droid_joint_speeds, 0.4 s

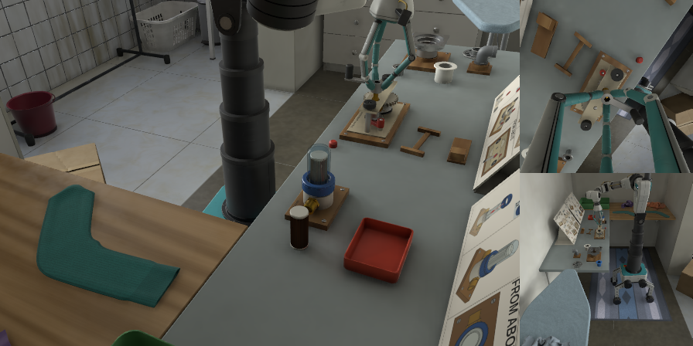R joints 67 45 -77 113 -103 95 71, 386 -121 932, -9 -1 -100, -99 8 8, 16, tips 0 -13 198, 13 8 199, -13 8 199. Torso joints 434. Base. Camera 543 -1124 1377, -34 76 -56, 92 38 -5

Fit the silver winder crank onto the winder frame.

[-0.07, 0.05, 0.05, 0.02, -0.03, -0.06, 0.43, 0.99, 0.000, -0.003, 0.001, 0.000, 0.000, 0.000, 0.000, 0.000, 0.000, 0.000, 0.000, 0.000, 0.000]
